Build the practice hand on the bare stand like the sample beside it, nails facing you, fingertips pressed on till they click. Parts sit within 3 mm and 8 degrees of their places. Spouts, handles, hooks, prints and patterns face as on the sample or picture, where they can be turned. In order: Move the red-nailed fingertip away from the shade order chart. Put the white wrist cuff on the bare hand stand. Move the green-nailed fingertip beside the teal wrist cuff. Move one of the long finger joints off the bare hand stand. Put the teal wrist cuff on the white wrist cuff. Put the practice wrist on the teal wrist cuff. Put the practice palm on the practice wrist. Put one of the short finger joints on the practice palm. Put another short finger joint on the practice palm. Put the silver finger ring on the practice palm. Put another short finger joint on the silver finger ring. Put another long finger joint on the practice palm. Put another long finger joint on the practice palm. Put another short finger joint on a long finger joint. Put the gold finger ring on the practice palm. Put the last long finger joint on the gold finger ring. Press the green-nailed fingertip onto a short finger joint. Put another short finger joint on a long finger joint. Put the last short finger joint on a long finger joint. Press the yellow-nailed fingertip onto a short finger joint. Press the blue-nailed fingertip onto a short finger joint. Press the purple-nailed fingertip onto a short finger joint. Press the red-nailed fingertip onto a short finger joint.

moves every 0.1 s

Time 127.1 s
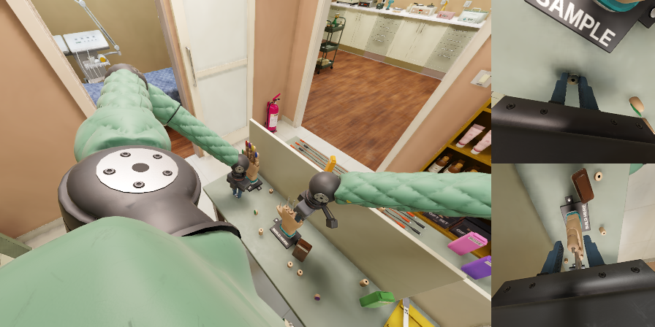C547 R551665340492599511420500440037e644547269 L488712395491599489579500438021e405566399 E553546

hold
R500493498e497498503
R500485498e499490501
R499472498500499500500 L500494499
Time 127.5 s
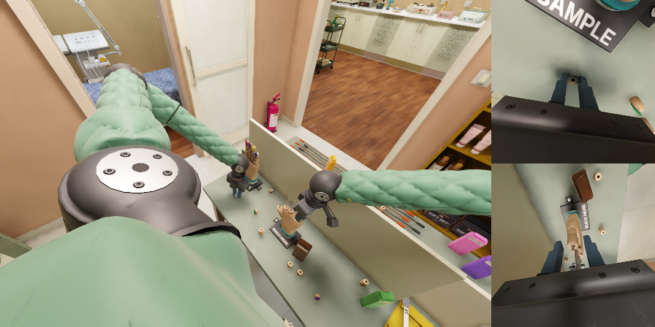C547 R551662340492599511420500440037e644544268 L488712395491599489579500438021e405566399 E553546

R500459499500497499500 L500485499
R500451498499494499500 L500473498501496500500
R500444497498492499500e499466494 L500461497501490500500
R499444496498492498500 L502455496500485500500
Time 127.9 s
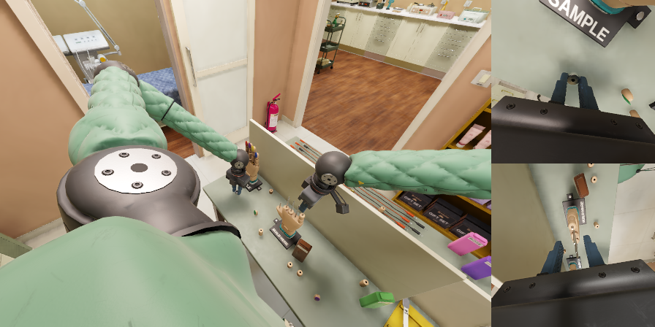C547 R551646340492599510424500435037e644531265 L488705395492599489581500442021e398562395 E553546

R499444497498491498500 L503453496499483500500
R500444497498491498500 L506452495500482500500
R501445497498491498500e497472493 L508452494500482500500
R501444497498491498500e495471493 L511453491500482500500
